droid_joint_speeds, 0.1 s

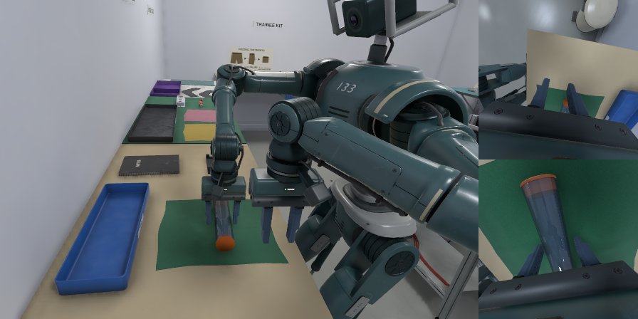R joints 92 2 -112 91 -88 68 -2, 393 53 24, 0 -1 -100, 100 -1 0, 60. L joints 73 79 -63 133 -85 100 -37, 315 301 170, 0 -1 -100, 100 -2 0, 34. Torso joints 415. Base. Camera 452 694 493, -13 -90 -41, -99 12 6

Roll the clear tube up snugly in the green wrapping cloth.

[0.14, 0.05, 0.11, 0.09, 0.11, 0.11, 0.00, 0.45, -0.02, -0.02, -0.01, 0.03, -0.03, -0.02, 0.30, 0.69, 0.001, 0.000, 0.000, 0.00]
